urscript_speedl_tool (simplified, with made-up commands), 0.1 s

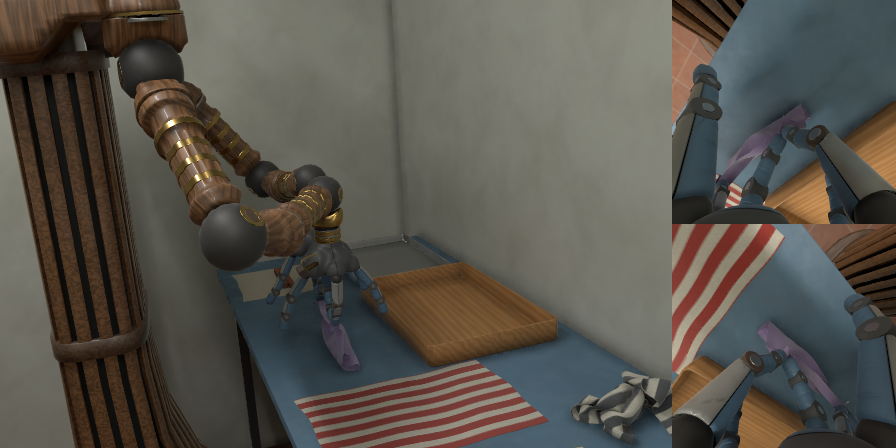R -53 607 1447, 0 100 0, -25 0 97, 0, tips 0 -8 180, 115 0 177, 1 9 181, -115 0 177. L -91 608 1611, -1 100 0, -25 0 97, 0, tips 0 9 179, 124 0 174, 0 -9 180, -116 0 177. Base. Camera 725, -2 26 97, 100 8 0

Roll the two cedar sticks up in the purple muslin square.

right: speedl(in_tool([-0.070, -0.005, 0.002, 0.00, 0.00, 0.00]), a=5)
right: rq_move(255)
right: set_thumb([0.000, 0.000, 0.000])
right: set_index([0.000, 0.000, 0.000])
right: set_middle([0.000, 0.000, 0.000])
right: set_ring([0.000, 0.000, 0.000])
left: speedl(in_tool([-0.072, -0.006, -0.001, 0.00, 0.00, 0.00]), a=5)
left: rq_move(255)
left: set_thumb([0.000, 0.000, 0.000])
left: set_index([0.000, 0.000, 0.000])
left: set_middle([0.000, 0.000, 0.000])
left: set_ring([0.000, 0.000, 0.000])
set_base([0.000, 0.000, 0.00])
